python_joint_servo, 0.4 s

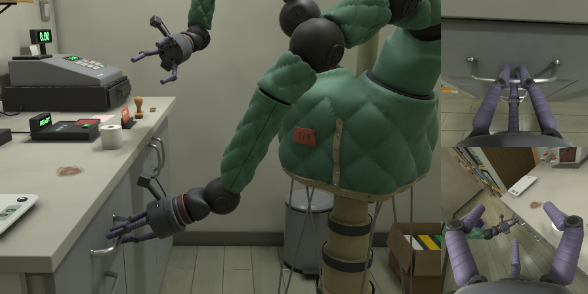R joints 58 2 25 127 99 65 2, 424 -373 369, 92 31 -23, 33 -94 7, 102. L joints -7 81 29 54 143 42 24, 669 -175 35, 66 -66 -37, -48 -75 46, 19. Torso joints 329. Camera 1072 583 466, -66 -70 -28, -73 69 -1
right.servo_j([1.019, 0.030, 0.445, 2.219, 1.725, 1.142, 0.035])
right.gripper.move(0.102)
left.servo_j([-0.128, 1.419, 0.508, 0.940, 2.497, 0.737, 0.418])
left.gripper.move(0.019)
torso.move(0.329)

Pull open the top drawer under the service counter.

right.servo_j([0.675, 0.005, 0.494, 2.199, 1.937, 0.755, -0.150])
left.servo_j([0.026, 1.191, 0.695, 1.199, 2.449, 0.917, 0.268])
left.gripper.move(0.001)
